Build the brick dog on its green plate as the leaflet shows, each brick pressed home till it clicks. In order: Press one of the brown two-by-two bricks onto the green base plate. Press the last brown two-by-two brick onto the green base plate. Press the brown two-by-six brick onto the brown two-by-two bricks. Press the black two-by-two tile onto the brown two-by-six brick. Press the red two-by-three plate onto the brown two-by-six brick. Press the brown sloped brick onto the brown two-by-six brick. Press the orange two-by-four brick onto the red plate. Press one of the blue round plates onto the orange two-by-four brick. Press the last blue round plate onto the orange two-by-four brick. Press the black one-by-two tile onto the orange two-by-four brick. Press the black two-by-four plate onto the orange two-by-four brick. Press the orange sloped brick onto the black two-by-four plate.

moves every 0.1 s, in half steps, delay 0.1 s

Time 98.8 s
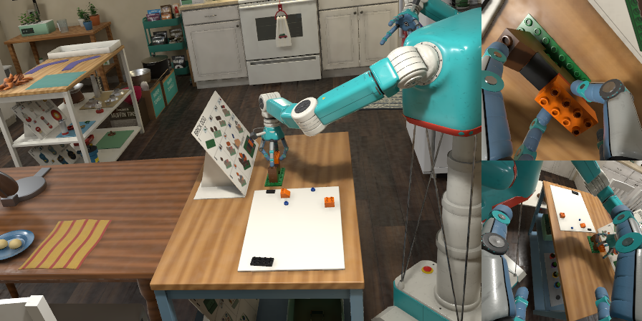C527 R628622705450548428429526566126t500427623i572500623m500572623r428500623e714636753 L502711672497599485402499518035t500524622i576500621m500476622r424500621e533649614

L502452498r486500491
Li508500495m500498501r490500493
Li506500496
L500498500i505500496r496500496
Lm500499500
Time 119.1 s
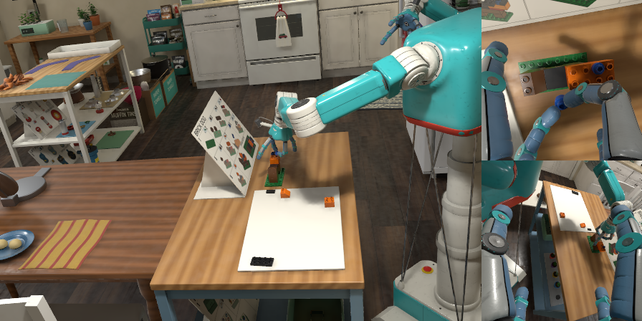C527 R628622705450548428429526566126t500427623i572500623m500572623r428500623e714636753 L505701663480597514459479589010t500512611i576500622m500488611r425500622e527637583

L499496544480510474500
L498498548483510481500
L498500548489512487500
L500508530
L501516508
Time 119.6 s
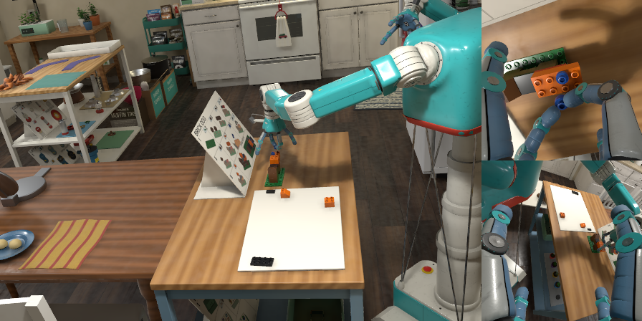C527 R628622705450548428429526566126t500427623i572500623m500572623r428500623e714636753 L505702675500600500467500594010t500512611i576500622m500488611r425500622e527639606

L500514496
L500508496
L500502500
hold
hold
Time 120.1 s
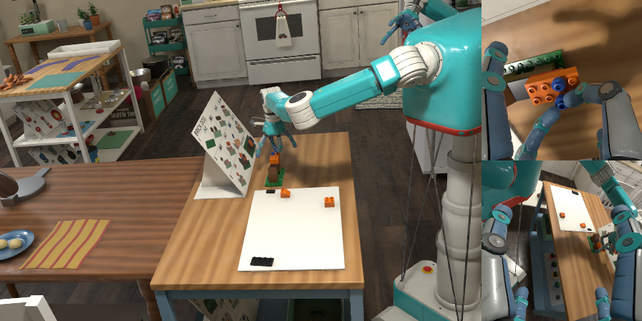C527 R628622705450548428429526566126t500427623i572500623m500572623r428500623e714636753 L505705676499600500467500594010t500512611i576500622m500488611r425500622e528641608

hold
L502500498
L502506498
L502512496
L502510496
L502508498
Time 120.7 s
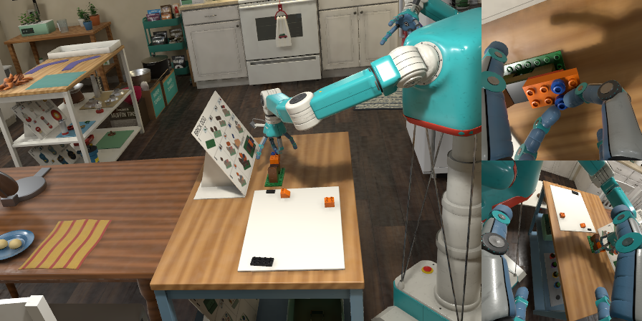C527 R628622705450548428429526566126t500427623i572500623m500572623r428500623e714636753 L505707675499600500467499594010t500512611i576500622m500488611r425500622e528641608

L502508500
L500510498
L500510498
hold
L500506496
L500508496
